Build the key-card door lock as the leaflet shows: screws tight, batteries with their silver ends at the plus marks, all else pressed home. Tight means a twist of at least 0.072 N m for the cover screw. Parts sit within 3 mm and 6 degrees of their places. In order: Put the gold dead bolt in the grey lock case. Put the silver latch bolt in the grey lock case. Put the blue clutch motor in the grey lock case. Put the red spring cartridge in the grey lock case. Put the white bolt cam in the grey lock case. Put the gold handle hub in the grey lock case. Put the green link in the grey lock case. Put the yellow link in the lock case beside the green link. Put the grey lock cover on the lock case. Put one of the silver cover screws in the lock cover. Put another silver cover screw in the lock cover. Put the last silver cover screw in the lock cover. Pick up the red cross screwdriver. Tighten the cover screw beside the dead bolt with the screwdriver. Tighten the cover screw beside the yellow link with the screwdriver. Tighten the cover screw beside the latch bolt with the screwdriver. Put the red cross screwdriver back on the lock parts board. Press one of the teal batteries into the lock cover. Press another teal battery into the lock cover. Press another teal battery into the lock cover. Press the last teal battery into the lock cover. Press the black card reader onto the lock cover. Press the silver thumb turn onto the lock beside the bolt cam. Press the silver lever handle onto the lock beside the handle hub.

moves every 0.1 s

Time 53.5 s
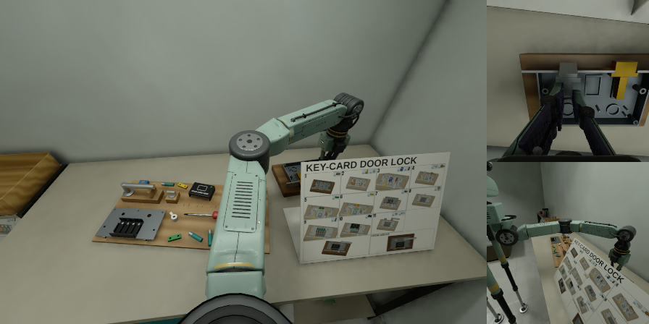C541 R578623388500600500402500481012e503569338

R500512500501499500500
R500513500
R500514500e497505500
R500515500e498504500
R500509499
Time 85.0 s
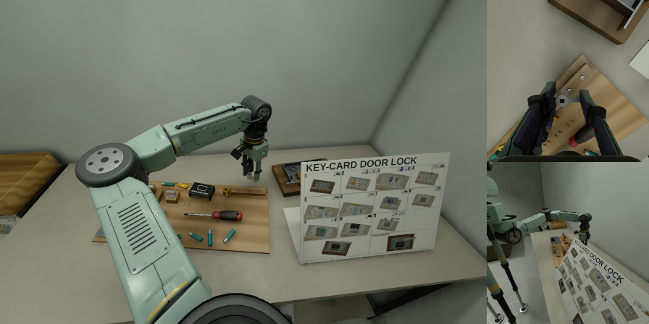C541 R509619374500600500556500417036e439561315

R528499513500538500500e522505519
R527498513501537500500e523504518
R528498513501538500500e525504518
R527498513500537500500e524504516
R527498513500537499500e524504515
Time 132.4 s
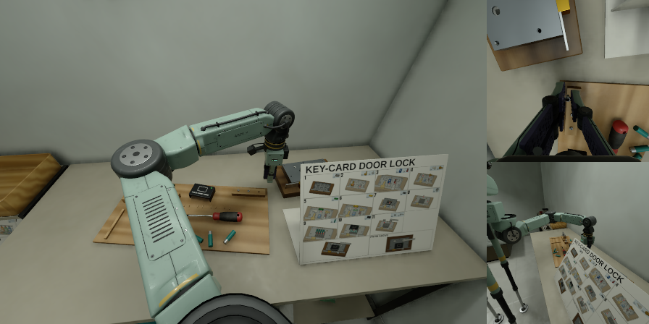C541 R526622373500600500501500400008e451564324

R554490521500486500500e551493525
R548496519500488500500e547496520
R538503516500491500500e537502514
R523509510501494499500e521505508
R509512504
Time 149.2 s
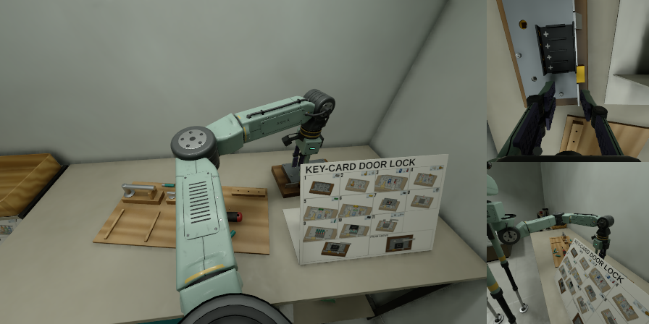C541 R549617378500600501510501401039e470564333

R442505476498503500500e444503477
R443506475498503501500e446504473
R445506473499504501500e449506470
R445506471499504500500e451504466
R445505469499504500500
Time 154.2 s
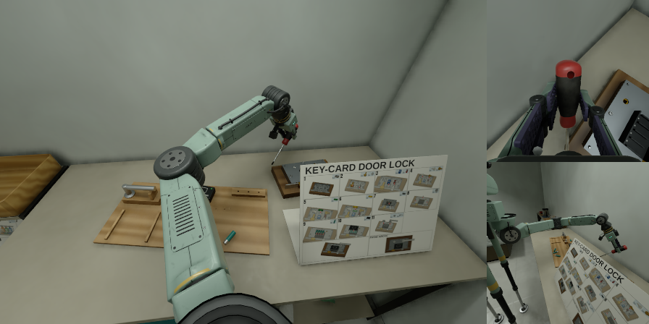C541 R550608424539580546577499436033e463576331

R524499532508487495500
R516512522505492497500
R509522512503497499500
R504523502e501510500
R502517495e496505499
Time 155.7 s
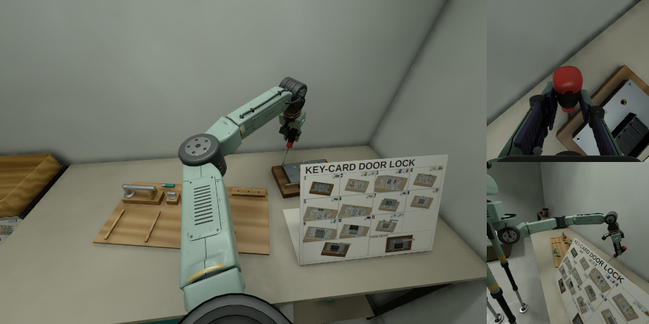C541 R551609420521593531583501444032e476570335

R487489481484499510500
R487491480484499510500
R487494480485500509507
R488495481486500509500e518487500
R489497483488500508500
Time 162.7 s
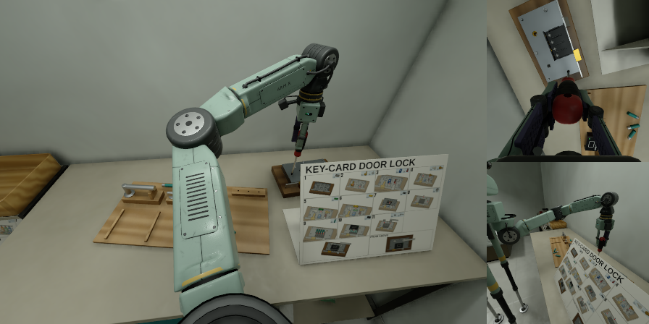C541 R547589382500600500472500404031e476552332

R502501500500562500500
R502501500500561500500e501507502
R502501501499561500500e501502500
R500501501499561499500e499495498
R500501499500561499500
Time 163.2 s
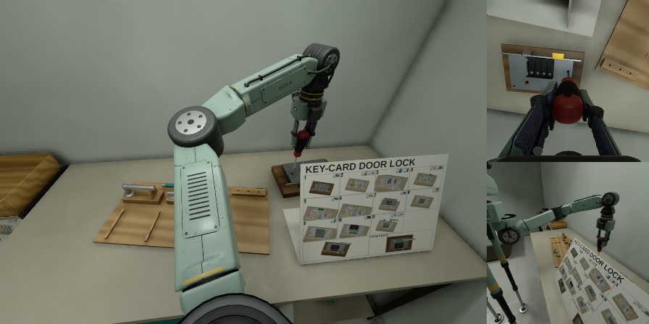C541 R547589383500600500401500483031e476551332

R502501499500548500500e499503500
R501501500500524500500
R500501500
hold
hold
R500499500
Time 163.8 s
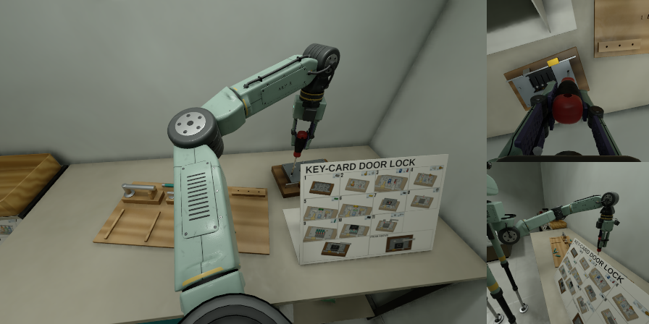C541 R548589382500600500401500516031e476552332

R500496500500496500500
R499496501500475500500
R498497501500452500500e500492498
R498499500500440500500
R498499500500439500500e498490496
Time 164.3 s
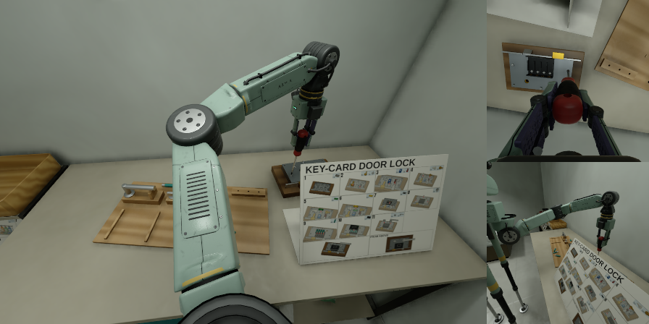C541 R547588383500600500408500460031e476550331

R499500499500438500500
R499500500500439500500e499489496
R499500499500438500500
R499499499500438500500e498489495
R500500498500438500500
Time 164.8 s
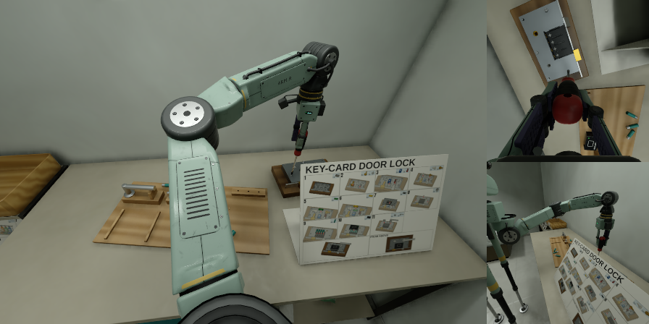C541 R546588382500600500496500400031e475545329

R500500498500437500500e499487494
R501500498500438500500
R500499499500438500500e499496498
R501499499500440500500
R500500499500439499500
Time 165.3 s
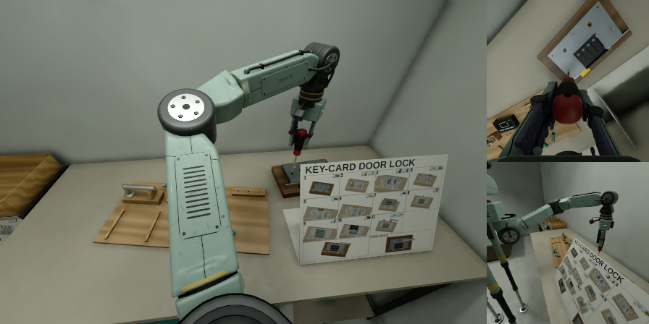C541 R547589381500600500589500454031e475541328

R501500499500439500500e499502500
R501499499500439500500
R502500500500439500500e501503501
R502500501500438500500
R502500501500438500500
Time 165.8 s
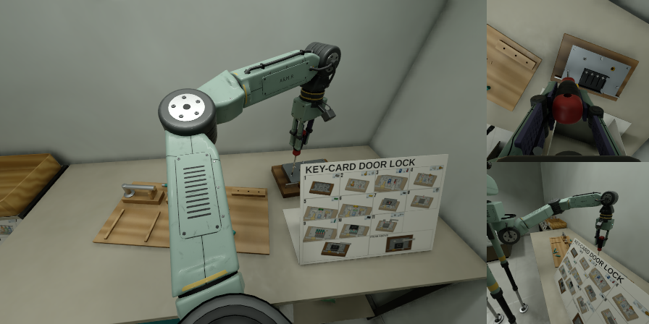C541 R547589381500600500581500559031e476541328

R501499501500438500500e501500500
R501499501500438500500
R501501501500443500500
R501503501500463500500
R500505499501490500500
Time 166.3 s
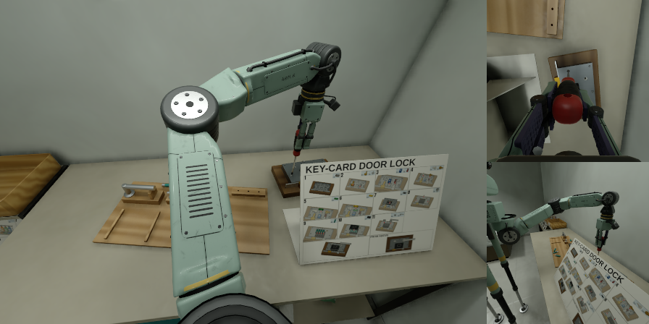C541 R548589382500600500495500600031e477540328

R500504498501523500500
R500503499500548500500e496510503
R499502501499560500500
R498502501499561499500e497512504
R498502500500563499500
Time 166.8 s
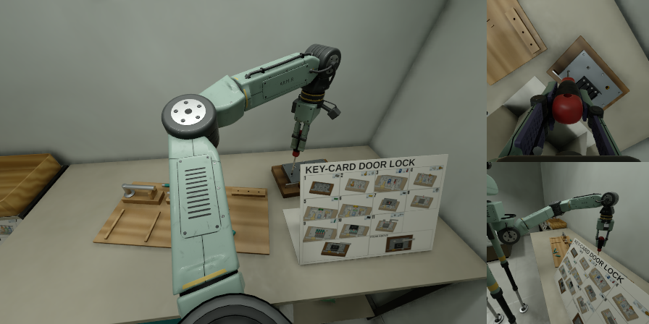C541 R547589381500600500566500575031e476545330

R498502500500562499500e496508502
R499502500500563500500e498504501
R499502500500563500500
R499502501500564500500e498509502
R499502501500563500500
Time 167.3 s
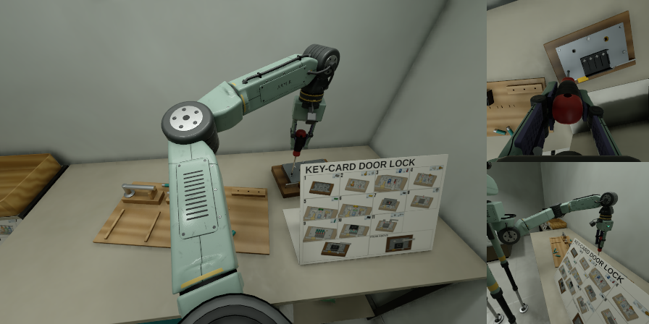C541 R547589381500600500596500473031e475549331

R499502501500562500500e498509502
R500502501500562500500
R500502503499563500500e502509503
R500502503499563500500
R500502501500562500500e500499500
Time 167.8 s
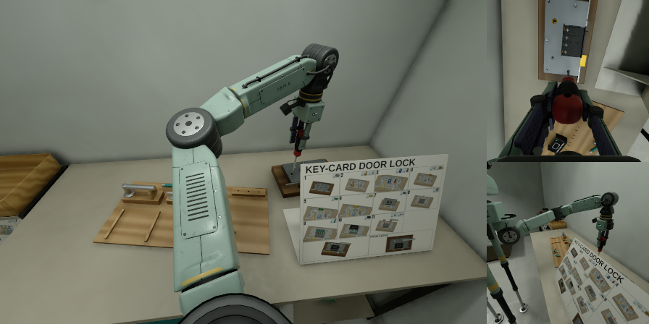C541 R547589382500600500518500402031e476553332

R500502501500562499500e498494498
R501502501500564500500
R501502501500563500500e501506502
R501502501500563500500e502505502
R501502500500563500500e500496499
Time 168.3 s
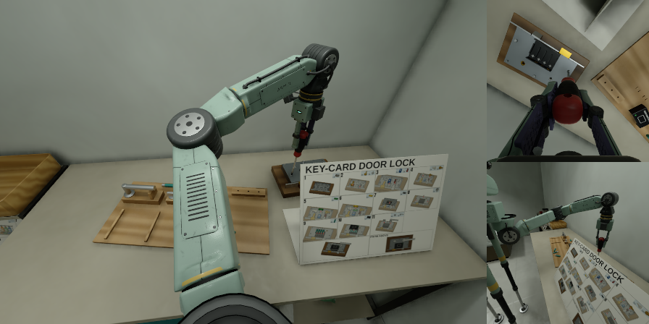C541 R547589383500600500419500442031e476553332

R501502500500562500500e501497500
R501502500500558500500
R500502500500537500500e501504502
R500502500500514500500
hold
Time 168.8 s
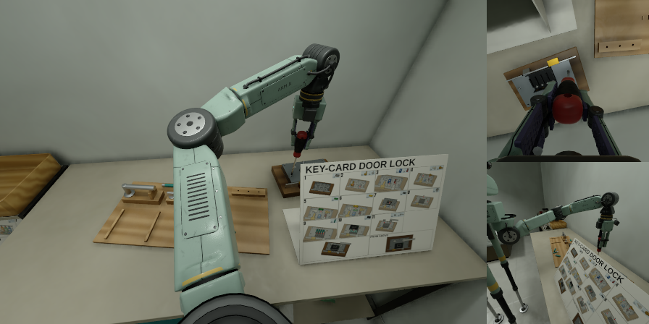C541 R547590382500600500401500515031e476553332

hold
R500499501
R500496501500496500500
R499496501500475500500
R499497501500453500500e499492497
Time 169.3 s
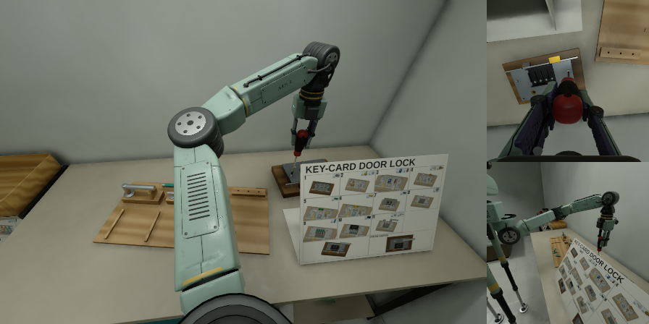C541 R547589383500600500400500491031e476552332

R498499500500441500500
R498499500500438500500e498489496
R499500499500439500500
R499500499500438500500e498490496
R499500498500438500500
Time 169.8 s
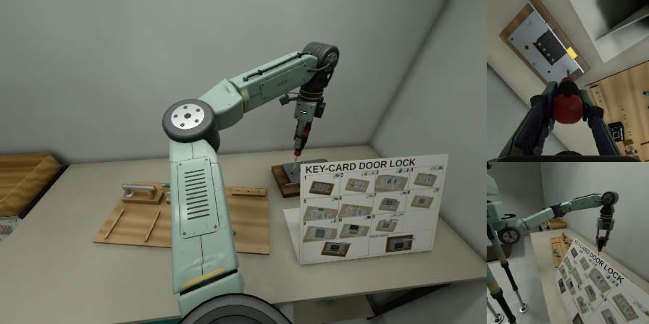C541 R547589382500600500464500407031e475547330

R499500498500438500500e499489496
R500499498500439500500
R500499499500437500500e500488495
R499500499500438499500e500487495
R500500499500439500500e500494497
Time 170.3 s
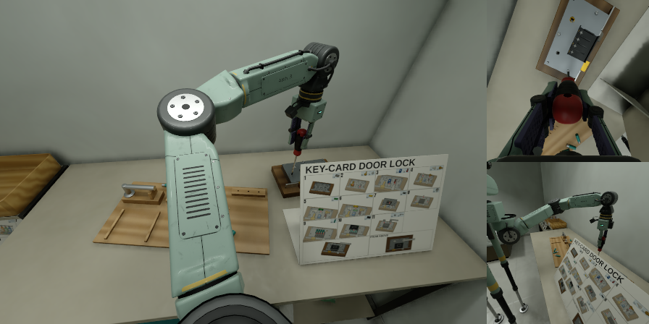C541 R546589382500600500568500426031e475541328

R501499499500438500500
R502500499500437500500
R501500499500438500500e499503501
R500499499500439499500
R501500500500438499500
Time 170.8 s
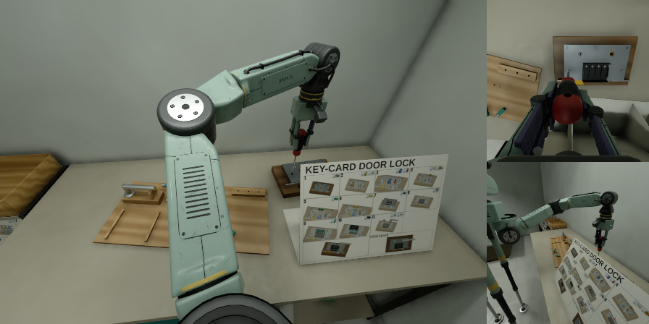C541 R547589381500600500595500530031e475541328

R501500500500438500500e502501501
R502500500500439500500
R502500501500439500500e502501501
R501499501500439500500
R501500501500443500500
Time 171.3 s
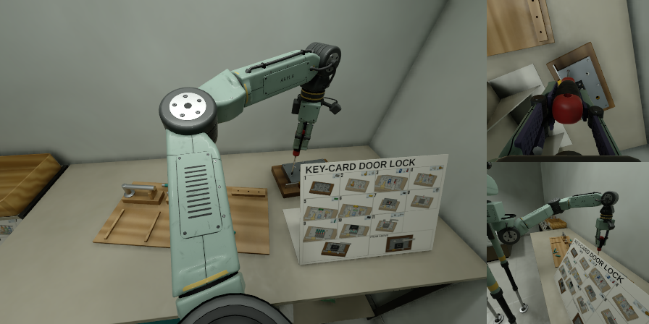C541 R548589381500600500515500599031e476541328

R500503501500463500500
R501505500500489500500
R500504500500522500500
R500502499500548500500
R499502499500560500500e497512504
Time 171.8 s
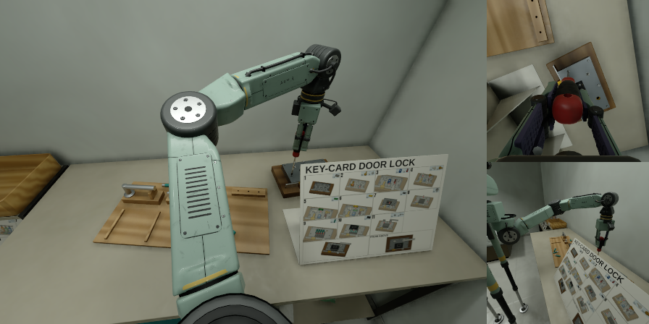C541 R548590381500600500537500593031e476543329

R499502499500563500500
R499502499500563500500e497511503
R498502499500562500500e497506502
R499502501499563500500e497504500
R498502501499563500500
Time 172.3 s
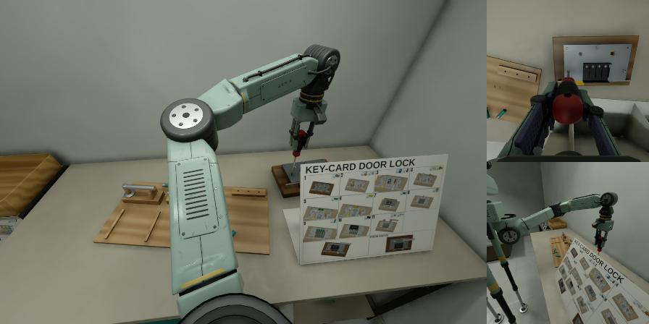C541 R547590381500600500600500506031e475547330

R499502502499562500500e500510503
R499502500500562500500
R499502501500563500500e499510503
R499502501500563500500
R500502502499561500500e502508503
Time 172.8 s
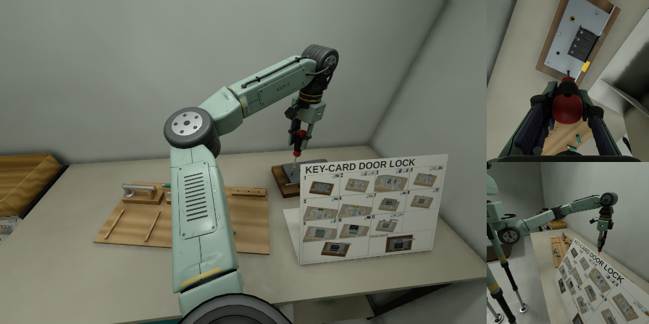C541 R546590382500600501550501413031e475552332

R500502503499563500500
R500502502499563500500e500497499
R501502501500563500500e499494498
R501502501500563500500
R501502501500563500500e501507502
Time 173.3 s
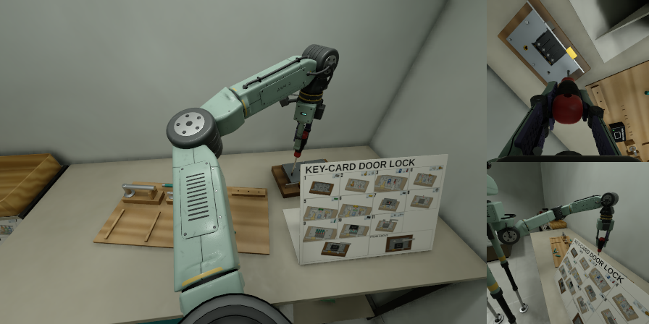C541 R547590383500600500442500418031e476552332

R501502502499562500500e501501500
R501502500500561500500e500496499
R501502500500563500500e501497500
R501502500500559500500
R500502500500537500500
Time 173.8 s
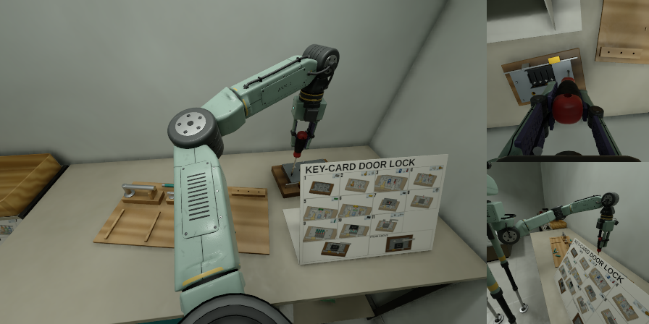C541 R548590382500600500400500510031e476552332

R500502500500515500500
hold
hold
R500499500
R500496500500496500500
R499496501500475500500e500493498
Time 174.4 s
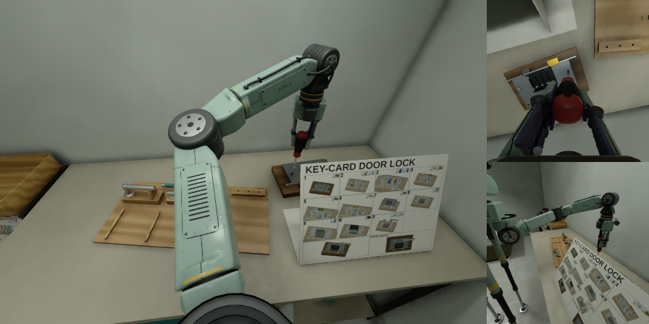C541 R547589382500600500401500513031e476553332

R499497501500453500500e499491497
R498499500500441500500
R498500500500439500500e498492497
R498500499500438500500
R499499499500438500500e498489495
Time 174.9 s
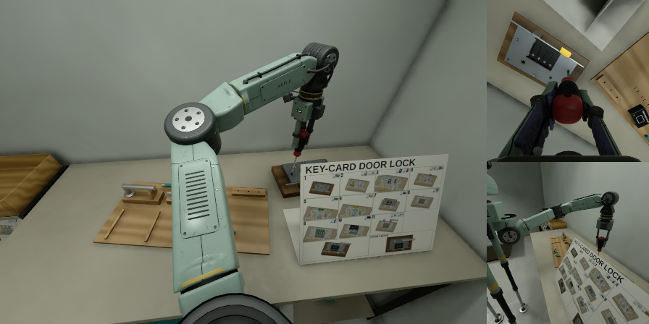C541 R547589382500600500435500424031e475549331

R500499499500438500500
R499500498500438500500e499489496
R500500498500438500500
R500499498500439500500e499488495
R500499499500437499500
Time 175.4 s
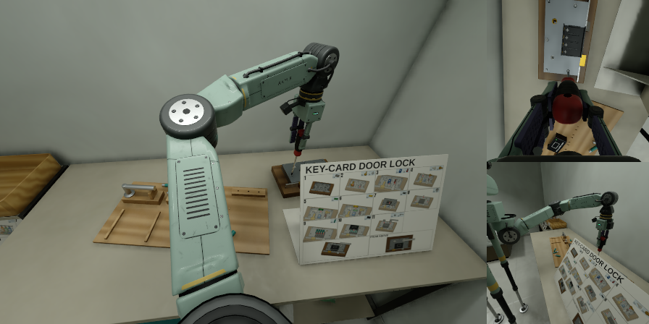C541 R547589382500600500540500408031e475544329

R500500499500438500500
R501500499500439500500
R501500499500438500500
R501499499500438500500e499502500
R501500499500439500500
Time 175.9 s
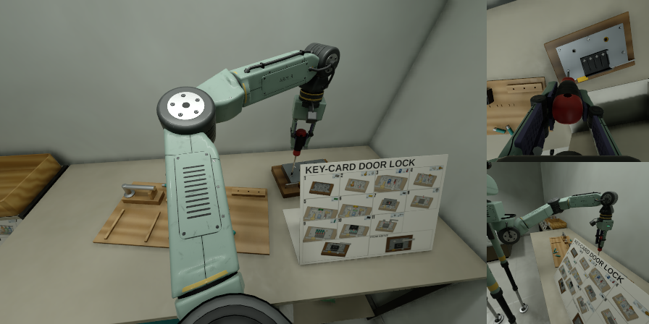C541 R547589381500600500600500496031e475541328

R502500500500438500500
R502500501500437500500e502502501
R500499501500438499500
R501500501500438500500
R501499501500439500500e502500501
